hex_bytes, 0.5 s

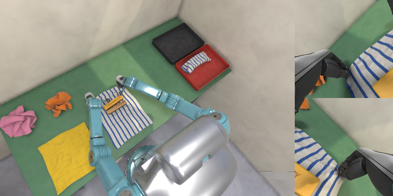R -55 1102 561, 0 100 1, -62 0 78, 0, tips 14 39 124, 22 50 126, 4 50 125. L -234 1102 425, 0 100 0, 62 0 -78, 0, tips 15 -42 126, 22 -49 125, 4 -45 125. Base. Camera 1939, 12 91 39, 99 -13 0

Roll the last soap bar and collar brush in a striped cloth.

8047F07AF800800800FFF8008008008008008008008008007F98087A7800800800FFF7EF89782980D78D8277F97A3812800800800
